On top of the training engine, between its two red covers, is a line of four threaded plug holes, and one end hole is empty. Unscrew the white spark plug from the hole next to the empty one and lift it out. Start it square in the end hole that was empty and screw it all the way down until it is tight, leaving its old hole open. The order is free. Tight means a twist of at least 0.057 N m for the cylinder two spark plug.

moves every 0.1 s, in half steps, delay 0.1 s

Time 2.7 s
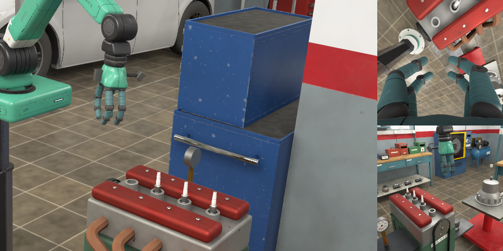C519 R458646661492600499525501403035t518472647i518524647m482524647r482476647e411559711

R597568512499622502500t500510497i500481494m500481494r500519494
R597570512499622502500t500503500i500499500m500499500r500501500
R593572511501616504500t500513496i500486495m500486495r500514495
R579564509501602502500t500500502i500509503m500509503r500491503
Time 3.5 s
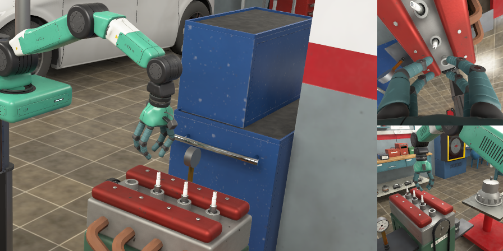C519 R487669665494599511414500448028t518478647i518522647m482522647r482478647e433588703

R511510501500514500500
hold
hold
R500510500
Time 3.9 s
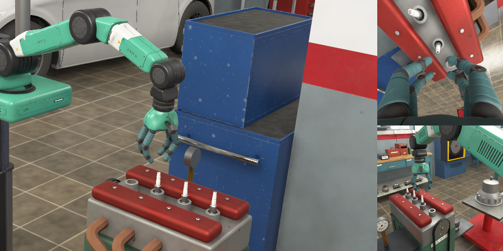C519 R489670665494599511411500454028t518478646i518522647m482522647r482478647e434589703

R505522503
R505538503
R507548502
R502556501500502500500
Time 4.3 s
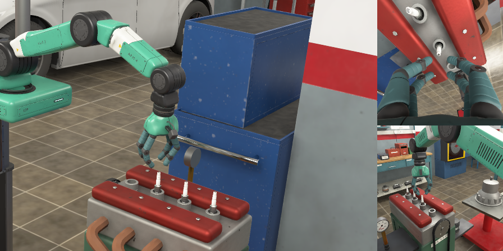C519 R489676665494599511411500454028t518478646i518522647m482522647r482478647e436592702

R502556501
R500552500
R500544500
R500538500
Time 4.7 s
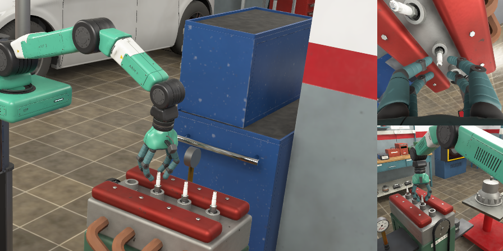C519 R490686666494599511411500454028t518478646i518522647m482522647r482478647e437597701

R500530500
R500524500
R500516500
R500508500
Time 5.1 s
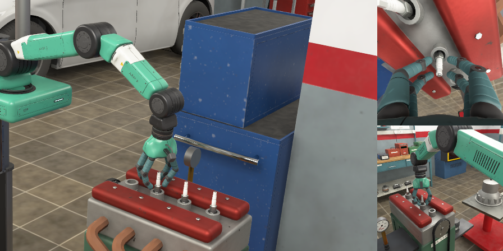C519 R490691666494599511411500454028t518478646i518522647m482522647r482478647e438600701

hold
R500500500
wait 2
R502502499t500505500i500495500m500495500r500505500
R502504499
Rt500505500i500494500m500494500r500506500
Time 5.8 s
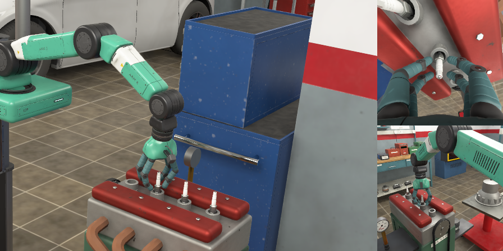C519 R490692665494599511411500454023t518480646i518520647m482520647r482480647e438600701

Rt500505500i500494500m500494500r500506500
Rt500505500i500494500m500494500r500506500
Rt500505500i500494500m500494500r500506500
Rt500499500i500499500m500494500r500506500
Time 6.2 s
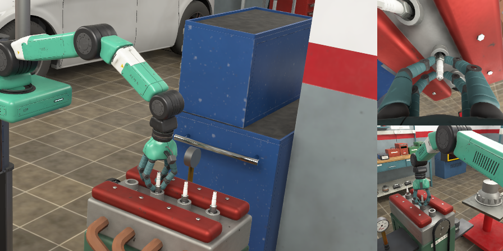C519 R490692665494599511411500454012t518486647i518514647m482513647r482487647e438600701

Rt500499500i500500499m500494500r500506500
Rm500494500r500506500
Rt500509497i500486495m500490495r500510495
R499500498500490500500t500522489i500468483m500473482r500527482
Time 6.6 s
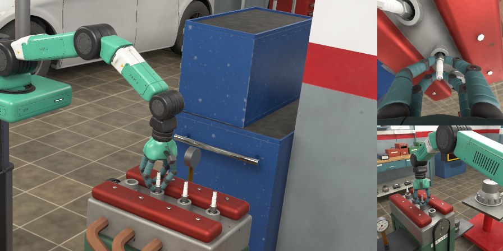C519 R490692665494599511411500454013t518485647i518514647m482507647r482493647e438600701

R498500499500478500500t500532480i500455468m500460467r500540467
R497500497500464500500t500534477i500453463m500458464r500542464
R495498495500450500500t500534478i500453464m500459465r500541465
R494498493499434498500t499533479
